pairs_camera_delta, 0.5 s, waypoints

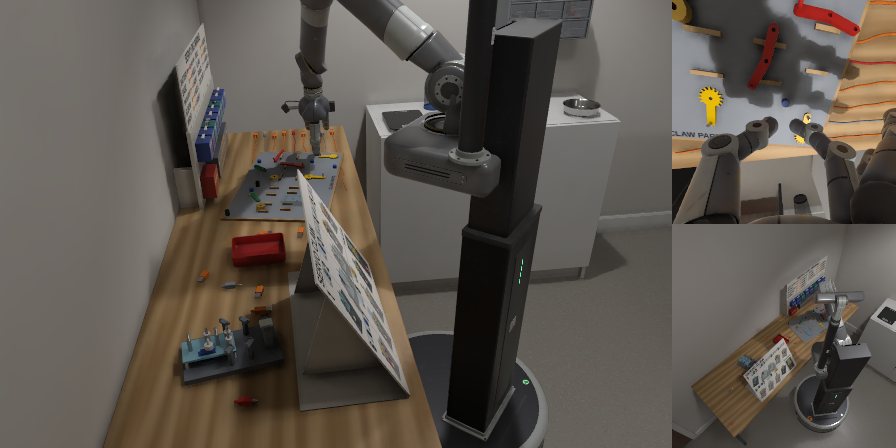R -63 -255 1826, 4 82 56, 0 -56 83, 14, tips 0 -20 176, 30 124 157, 0 18 179, -30 123 158. Base. Camera 1611, -4 -87 -50

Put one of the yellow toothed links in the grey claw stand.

position x=+9 y=-20 z=+44 rotation rx=+0.6 ry=+2.7 rz=+1.3 grip=+1 thumb thumb_x=+0 thumb_y=+0 thumb_z=+0 index index_x=+0 index_y=+0 index_z=+0 middle middle_x=+0 middle_y=-1 middle_z=+0 ring ring_x=+0 ring_y=+2 ring_z=-2
